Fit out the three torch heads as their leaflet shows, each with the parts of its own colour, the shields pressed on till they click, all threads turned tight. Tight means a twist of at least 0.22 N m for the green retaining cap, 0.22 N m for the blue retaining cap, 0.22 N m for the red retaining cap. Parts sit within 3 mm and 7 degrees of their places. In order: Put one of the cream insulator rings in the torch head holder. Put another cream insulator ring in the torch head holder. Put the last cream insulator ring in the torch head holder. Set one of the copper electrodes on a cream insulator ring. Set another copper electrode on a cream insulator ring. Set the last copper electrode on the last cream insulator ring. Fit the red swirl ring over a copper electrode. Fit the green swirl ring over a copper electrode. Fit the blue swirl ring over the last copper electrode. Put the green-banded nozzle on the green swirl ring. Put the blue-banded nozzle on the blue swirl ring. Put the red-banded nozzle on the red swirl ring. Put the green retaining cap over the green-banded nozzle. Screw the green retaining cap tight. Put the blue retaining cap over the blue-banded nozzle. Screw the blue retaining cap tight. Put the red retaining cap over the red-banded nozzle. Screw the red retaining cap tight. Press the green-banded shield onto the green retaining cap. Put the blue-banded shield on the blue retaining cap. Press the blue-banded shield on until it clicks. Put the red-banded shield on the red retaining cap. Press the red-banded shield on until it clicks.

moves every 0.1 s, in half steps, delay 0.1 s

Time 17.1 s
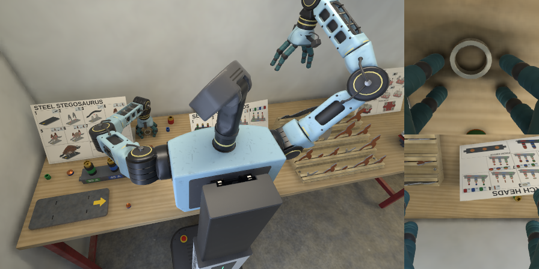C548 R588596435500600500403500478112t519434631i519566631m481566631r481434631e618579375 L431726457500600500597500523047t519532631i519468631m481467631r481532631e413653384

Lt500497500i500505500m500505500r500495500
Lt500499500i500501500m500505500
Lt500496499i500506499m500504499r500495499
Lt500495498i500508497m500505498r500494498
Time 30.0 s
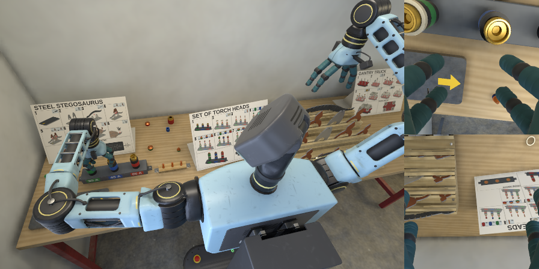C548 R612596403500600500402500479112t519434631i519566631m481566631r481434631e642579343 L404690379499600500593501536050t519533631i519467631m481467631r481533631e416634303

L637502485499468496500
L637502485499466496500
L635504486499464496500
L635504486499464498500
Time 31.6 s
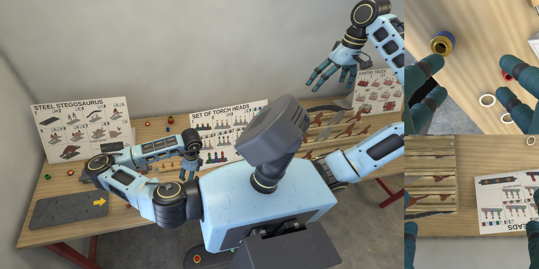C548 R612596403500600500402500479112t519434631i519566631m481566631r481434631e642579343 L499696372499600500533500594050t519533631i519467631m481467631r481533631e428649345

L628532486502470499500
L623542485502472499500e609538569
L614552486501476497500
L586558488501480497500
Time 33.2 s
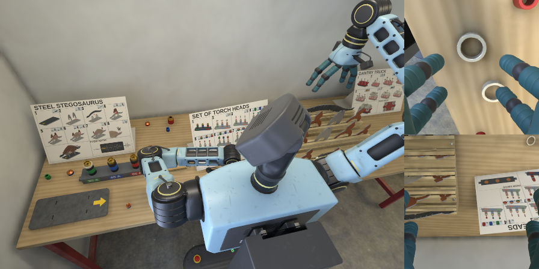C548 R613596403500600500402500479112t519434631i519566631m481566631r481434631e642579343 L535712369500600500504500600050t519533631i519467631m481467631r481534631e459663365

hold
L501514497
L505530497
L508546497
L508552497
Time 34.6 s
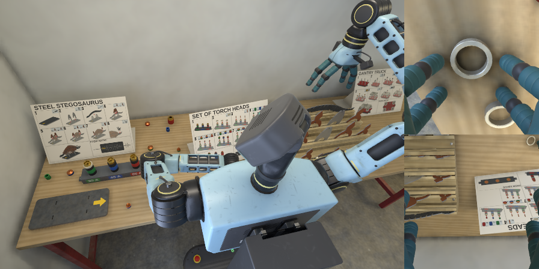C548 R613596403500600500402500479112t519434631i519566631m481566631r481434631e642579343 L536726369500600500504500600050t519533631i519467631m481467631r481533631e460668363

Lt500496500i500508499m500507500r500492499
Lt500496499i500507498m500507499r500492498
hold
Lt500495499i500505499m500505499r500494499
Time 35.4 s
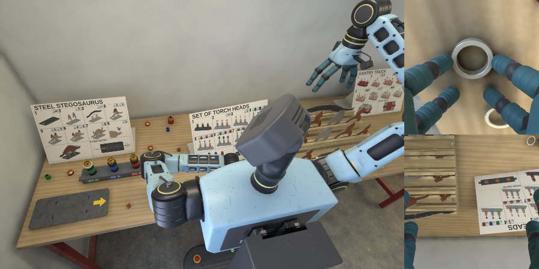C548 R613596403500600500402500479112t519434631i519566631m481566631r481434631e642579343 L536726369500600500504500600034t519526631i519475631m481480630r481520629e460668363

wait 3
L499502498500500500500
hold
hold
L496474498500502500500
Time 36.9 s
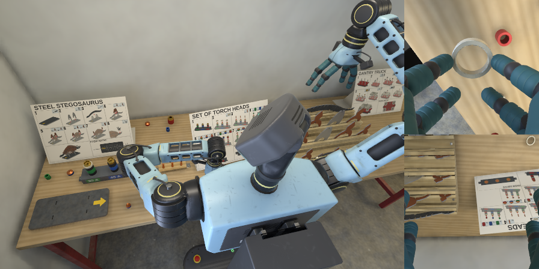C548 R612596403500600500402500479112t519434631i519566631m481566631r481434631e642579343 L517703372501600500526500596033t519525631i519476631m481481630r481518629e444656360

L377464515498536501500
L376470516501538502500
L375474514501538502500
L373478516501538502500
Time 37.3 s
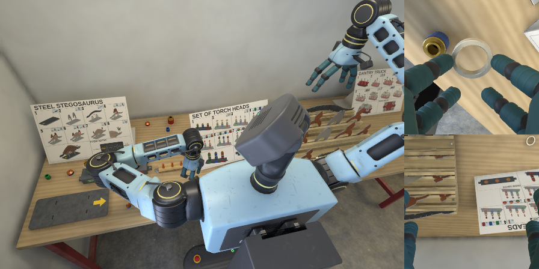C548 R612596403500600500402500479112t519434631i519566631m481566631r481434631e642579343 L495696374501600500547499588033t519525631i519476631m481481630r481518629e427647344

L373480516499538503500
L373484516499540503500
L376486516501540502500
L375488514500540500500
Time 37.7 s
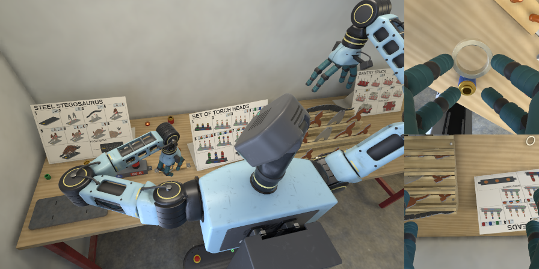C548 R612596403500600500402500479112t519434631i519566631m481566631r481434631e642579343 L472693377501600500567500574033t519525631i519476631m481481630r481518629e418641326

L375488514501538502500
L373490516501538502500
L376492516499536503500
L376494516499536503500
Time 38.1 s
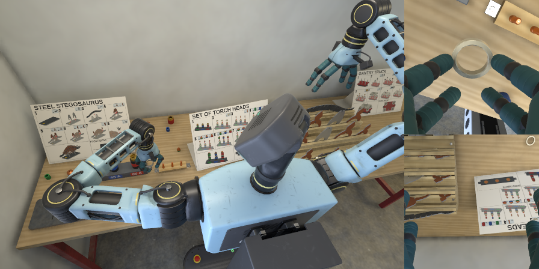C548 R612596403500600500402500479112t519434631i519566631m481566631r481434631e642579343 L450691380501600500583499556033t519525631i519476631m481481630r481518629e416636312

L376496516501534502500
L375498514501532502500
L375500514501530502500
L376504516501528502500
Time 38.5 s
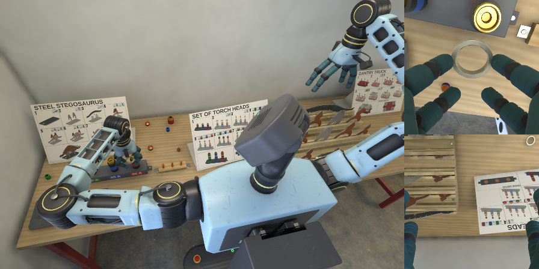C548 R612596403500600500402500479112t519434631i519566631m481566631r481434631e642579343 L427691383501600500592499538033t519525631i519476631m481481630r481518629e416635307

L383508516501526502500
L405516513499520503500
L433520509501514504500
L466516503
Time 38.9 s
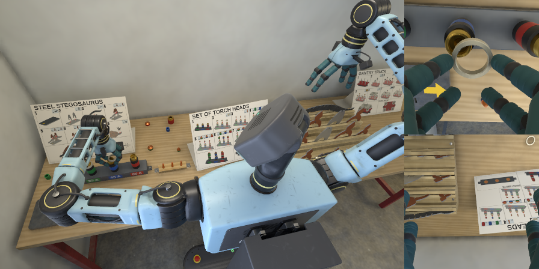C548 R612596403500600500402500479112t519434631i519566631m481566631r481434631e642579343 L409692385502600500597498525033t519525631i519476631m481481630r481518629e416636309

L488508501
L499502498
hold
hold
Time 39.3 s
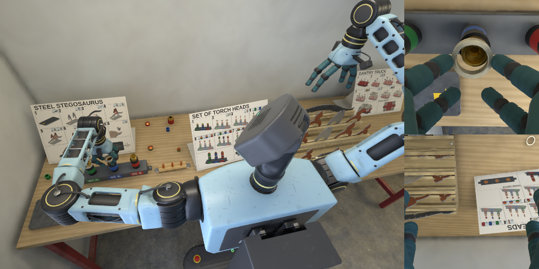C548 R612596403500600500402500479112t519434631i519566631m481566631r481434631e642579343 L404694386500600500597500522033t519525631i519476631m481481630r481518629e416636310

hold
hold
L504498499
hold
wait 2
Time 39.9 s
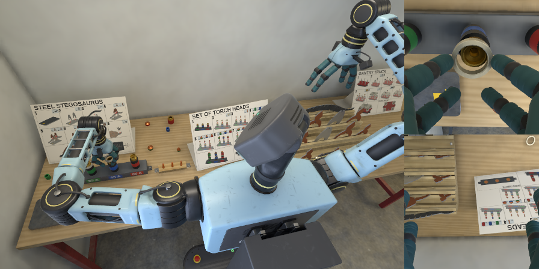C548 R612596403500600500402500479112t519434631i519566631m481566631r481434631e642579343 L404694386500600500597500522033t519525631i519476631m481481630r481518629e416636310

L503498498
L504500499
L506502498
hold
L503502498
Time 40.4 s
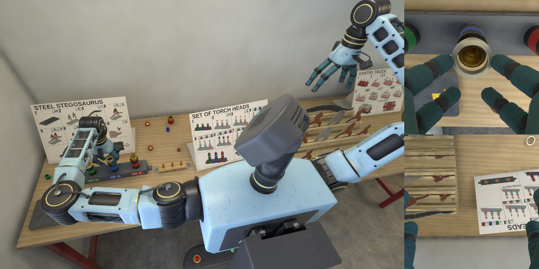C548 R612596403500600500402500479112t519434631i519566631m481566631r481434631e642579343 L405695386500600500597500522033t519525631i519476631m481481630r481518629e416636311

L502504499
L502506499
L502506499
L502506499
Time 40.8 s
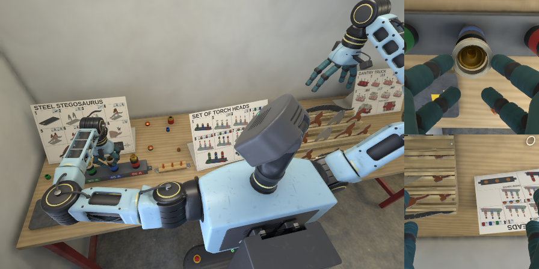C548 R612596403500600500402500479112t519434631i519566631m481566631r481434631e642579343 L405696386500600500597500522033t519525631i519476631m481481630r481518629e416637311

L502506499
L503510498
L503512498
L502512496
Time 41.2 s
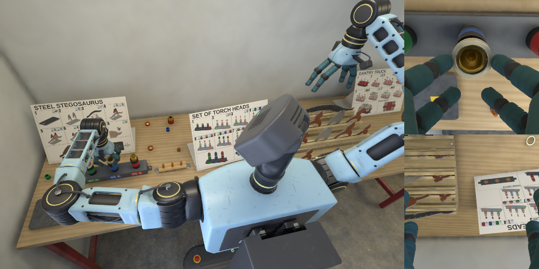C548 R612596403500600500402500479112t519434631i519566631m481566631r481434631e642579343 L405697386500600500597500522033t519525631i519475631m481481630r481518629e416637311

L501512497
L502512499
L502512499
hold
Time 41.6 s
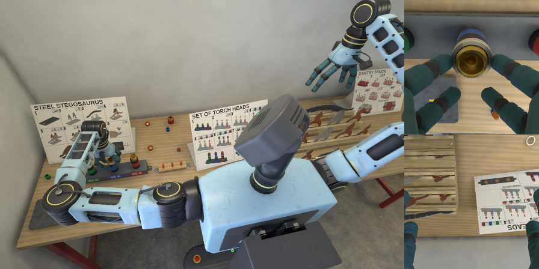C548 R612596403500600500402500479112t519434631i519566631m481566631r481434631e642579343 L405700386500600500597500522033t519525631i519475631m481481630r481518629e416637311

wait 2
Lt500498499i500504499
Lt500499500i500501500
Lt500502500i500498500m500498500r500502500
Lt500504500i500496500m500496500r500504500
Lt500507500i500493500m500490501r500510501
L502500499t500505500m500491501r500510501
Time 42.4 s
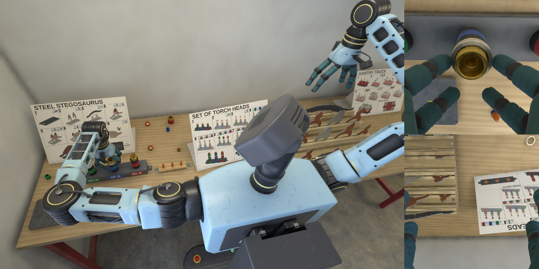C548 R612596403500600500402500479112t519434631i519566631m481566631r481434631e642579343 L405701386500600500597500522038t519527631i519473631m481479630r481520629e416638311

Lt500502500i500497500m500492501r500508501
Lr500505501
hold
hold
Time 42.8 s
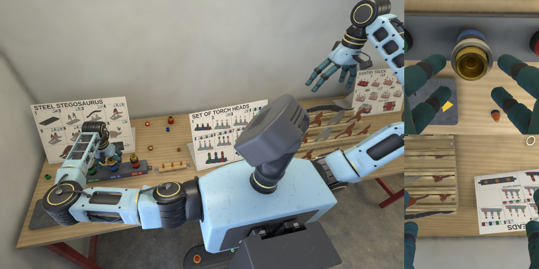C548 R612596403500600500402500479112t519434631i519566631m481566631r481434631e642579343 L405701386500600500597500522047t519532631i519468631m481470631r481530631e416638311

Lr500501500
Lr500501500
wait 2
L503472498t500502500i500498500m500497500r500503500
L508448497
L540440495
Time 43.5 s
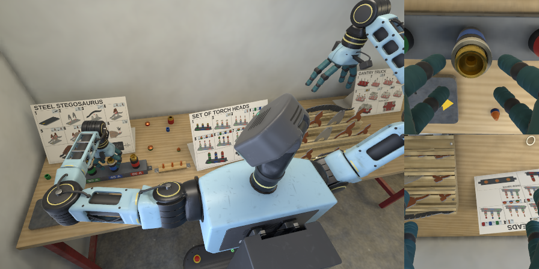C548 R612596403500600500402500479112t519434631i519566631m481566631r481434631e642579343 L405700386500600500597500522047t519532631i519468631m481469631r481531631e416637311

L577452492
L608470488
L622484488
L628494486
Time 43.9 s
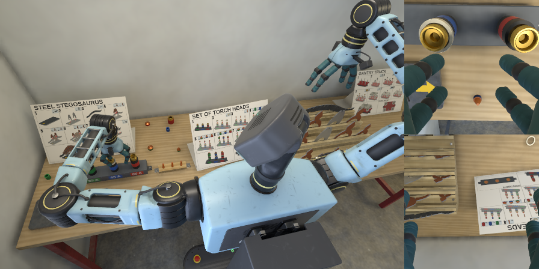C548 R612596403500600500402500479112t519434631i519566631m481566631r481434631e642579343 L416691386499600500597500522050t519533631i519467631m481467631r481533631e416636309

L629498488e497500517
L629500488
L629500488
L631502487
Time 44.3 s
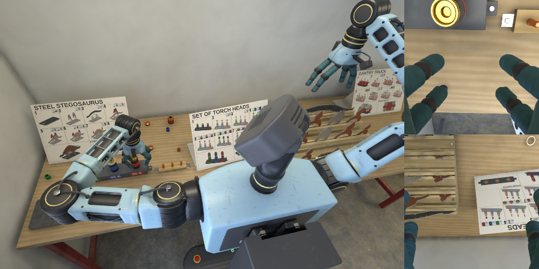C548 R612596403500600500402500479112t519434631i519566631m481566631r481434631e642579343 L438690384499600500597501522050t519533631i519467631m481467631r481533631e416636311

L631504487
L630504485
L630506485
L630506485e524520585
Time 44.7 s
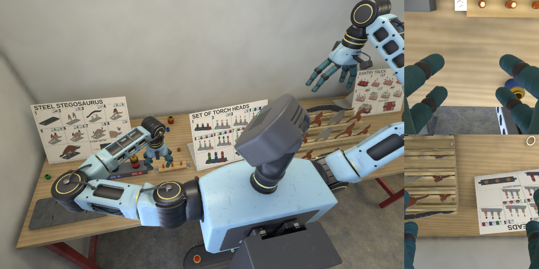C548 R612596403500600500402500479112t519434631i519566631m481566631r481434631e642579343 L464691382499600500597501522050t519533631i519467631m481467631r481533631e417639320

L630508485e531520593
L631508487501502497500
L629510488
L628510486
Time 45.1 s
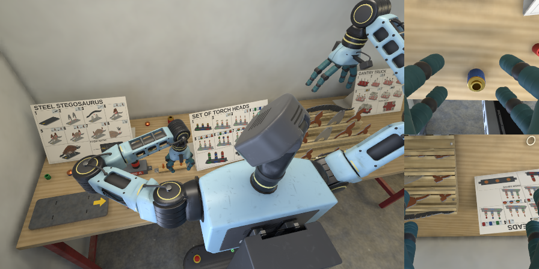C548 R612596403500600500402500479112t519434631i519566631m481566631r481434631e642579343 L487692380499600500598501522050t519533631i519467631m481467631r481533631e422642336

L627512484
L627514484
L627516484
L626518487
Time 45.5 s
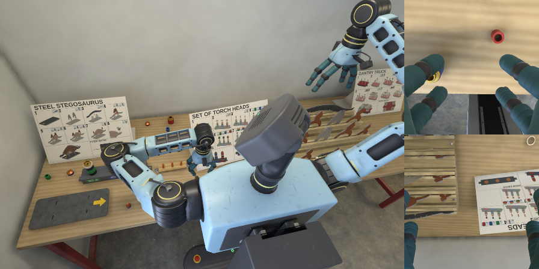C548 R612596403500600500402500479112t519434631i519566631m481566631r481434631e642579343 L510695378499600500598501522050t519533631i519467631m481467631r481533631e435648355

L625522486
L624526487
L621532486
L616542487
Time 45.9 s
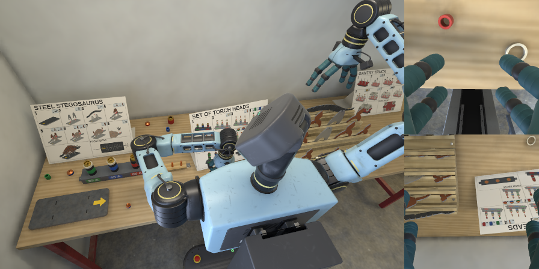C548 R613596403500600500402500479112t519434631i519566631m481566631r481434631e642579343 L530698377499600500598501522050t519533631i519467631m481467631r481533631e455652368

L608552488
L580558490
L550558493
L522540497
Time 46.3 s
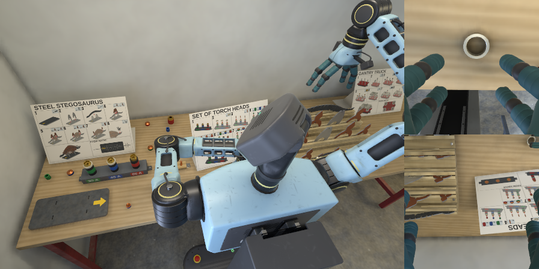C548 R613596403500600500402500479112t519434631i519566631m481566631r481434631e642579343 L550708375499600500598501522050t519534631i519467631m481467631r481533631e473656373

L506520498
hold
hold
hold
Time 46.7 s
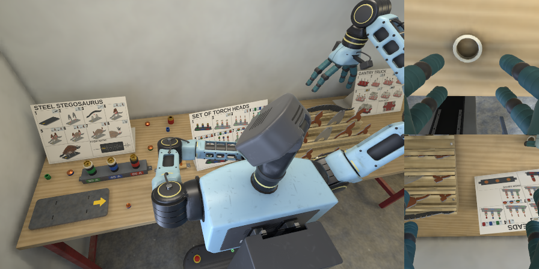C548 R612596403500600500402500479112t519434631i519566631m481566631r481434631e642579343 L552712375500600500598500522050t519533631i519467631m481467631r481533631e476659373

hold
hold
L496498498
hold
L496500498
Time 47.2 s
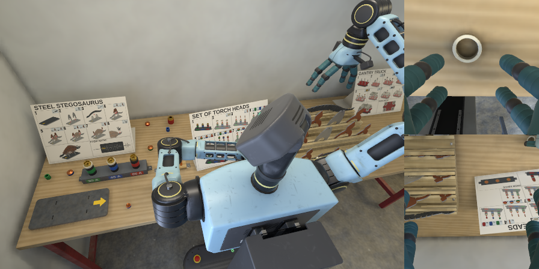C548 R613596403500600500402500479112t519434631i519566631m481566631r481434631e642579343 L552712375500600500598500522050t519533631i519467631m481467631r481533631e476659373

hold
hold
hold
L496514493
L495530489
